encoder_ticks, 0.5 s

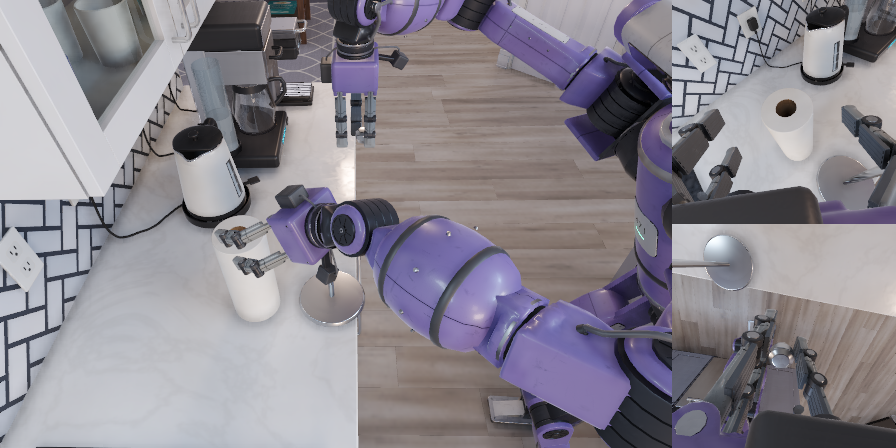R joints 124 67 -74 86 -72 103 -129, 602 -166 314, 0 0 -100, -3 -100 0, 29. L joints 120 73 -91 98 -100 26 -150, 765 66 294, 70 -51 -50, -59 -81 0, 128. Torso joints 464. Camera 603 584 828, 4 -69 -72, -100 -2 -4
3461,2812,1202,3026,1229,3223,577,29,3413,2875,1015,3159,905,2340,340,128,464

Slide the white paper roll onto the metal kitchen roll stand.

3460,2812,1201,3026,1229,3223,576,25,3387,2856,1014,3149,860,2322,371,128,464
